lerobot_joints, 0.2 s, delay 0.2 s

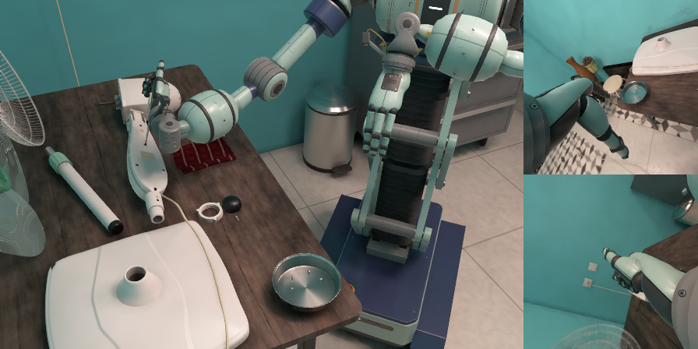R joints 48 25 6 39 95 112 14, 460 -681 264, -14 -95 27, -98 10 -16, 0, tips 65 96 80, 23 55 78, 5 54 77, -12 51 74. L joints 92 14 -81 107 56 -99 87, 518 -42 298, 0 0 -100, -100 0 0, 96, tips 15 12 123, 21 -106 124, 4 -106 125, -13 -107 122. Torso joints 392. Camera 1496 97 982, -71 -29 -64, -38 93 0
{"right_j1.pos": 47.9, "right_j2.pos": 25.5, "right_j3.pos": 5.9, "right_j4.pos": 39.4, "right_j5.pos": 95.1, "right_j6.pos": 111.7, "right_j7.pos": 13.7, "right_grip.pos": 0, "right_thumb_x.pos": 64.8, "right_thumb_y.pos": 95.6, "right_thumb_z.pos": 79.6, "right_index_x.pos": 22.5, "right_index_y.pos": 54.5, "right_index_z.pos": 77.7, "right_middle_x.pos": 5.2, "right_middle_y.pos": 54.0, "right_middle_z.pos": 77.5, "right_ring_x.pos": -12.5, "right_ring_y.pos": 51.1, "right_ring_z.pos": 74.3, "left_j1.pos": 92.1, "left_j2.pos": 14.4, "left_j3.pos": -81.0, "left_j4.pos": 106.8, "left_j5.pos": 56.4, "left_j6.pos": -98.5, "left_j7.pos": 87.1, "left_grip.pos": 100, "left_thumb_x.pos": 15.1, "left_thumb_y.pos": 12.0, "left_thumb_z.pos": 123.1, "left_index_x.pos": 21.1, "left_index_y.pos": -105.7, "left_index_z.pos": 124.2, "left_middle_x.pos": 4.0, "left_middle_y.pos": -106.2, "left_middle_z.pos": 125.3, "left_ring_x.pos": -12.5, "left_ring_y.pos": -106.9, "left_ring_z.pos": 121.6, "t1.pos": 392.2}

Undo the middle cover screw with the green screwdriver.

{"right_j1.pos": 48.4, "right_j2.pos": 25.5, "right_j3.pos": 5.9, "right_j4.pos": 38.6, "right_j5.pos": 95.1, "right_j6.pos": 111.6, "right_j7.pos": 14.1, "right_grip.pos": 0, "right_thumb_x.pos": 64.0, "right_thumb_y.pos": 96.0, "right_thumb_z.pos": 79.6, "right_index_x.pos": 22.5, "right_index_y.pos": 53.5, "right_index_z.pos": 76.7, "right_middle_x.pos": 5.2, "right_middle_y.pos": 54.0, "right_middle_z.pos": 76.5, "right_ring_x.pos": -12.5, "right_ring_y.pos": 51.1, "right_ring_z.pos": 73.3, "left_j1.pos": 92.1, "left_j2.pos": 14.4, "left_j3.pos": -81.0, "left_j4.pos": 106.8, "left_j5.pos": 56.4, "left_j6.pos": -98.5, "left_j7.pos": 87.1, "left_grip.pos": 100, "left_thumb_x.pos": 15.1, "left_thumb_y.pos": 12.0, "left_thumb_z.pos": 123.1, "left_index_x.pos": 21.1, "left_index_y.pos": -105.7, "left_index_z.pos": 124.2, "left_middle_x.pos": 4.0, "left_middle_y.pos": -106.2, "left_middle_z.pos": 125.3, "left_ring_x.pos": -12.5, "left_ring_y.pos": -106.9, "left_ring_z.pos": 121.6, "t1.pos": 392.2}
